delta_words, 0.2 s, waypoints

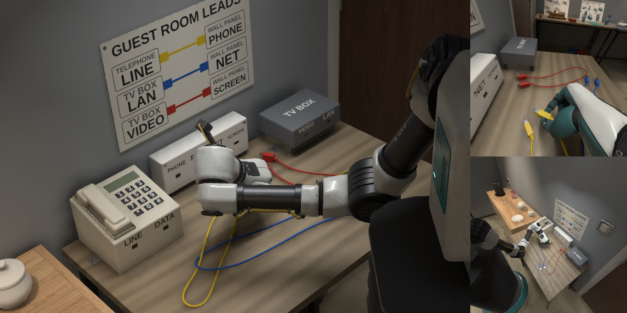R -47 1016 1326, -20 88 44, 92 2 40, 2, tips 16 35 124, 16 59 125, 6 45 63, -10 43 56, -22 41 51. Base. Camera 1070, -4 57 82, 100 7 0

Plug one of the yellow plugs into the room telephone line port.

R left 19 up 11 near 26 tipnear 5 ccw 2 tipleft 8 close 2t502511497i502489496m500499501r501499500l501499500 B500500501
